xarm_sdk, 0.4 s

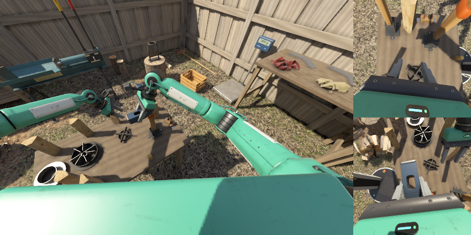R 496 173 318, -25 49 -84, 89 46 1, 38. L 616 332 195, 17 -47 -87, -94 -35 0, 52. Base. Camera 131 0 785, 60 -3 -80, -4 -100 0
right.set_servo_cartesian([496.2, 172.7, 318.4, 179.1, -33.3, 118.2])
right.set_gripper_position(293)
left.set_servo_cartesian([616.4, 332.1, 195.2, 179.9, -29.8, -69.4])
left.set_gripper_position(401)
base.move(0.0, 0.0, 0.0)

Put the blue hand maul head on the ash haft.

right.set_servo_cartesian([565.6, 145.0, 318.8, 179.5, -34.7, 121.5])
right.set_gripper_position(0)
left.set_servo_cartesian([616.3, 332.2, 195.2, 179.9, -29.8, -69.4])
